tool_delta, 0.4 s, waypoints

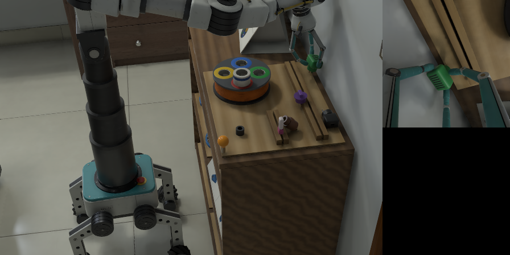R 363 1110 1660, 22 98 2, -63 13 77, 47, tips 0 -38 200, 11 6 199, -34 20 200. Base. Camera 1174, -3 64 77, 100 5 0

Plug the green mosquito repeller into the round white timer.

R500500500500500500495t500502499i497498499m501500500 B500500500
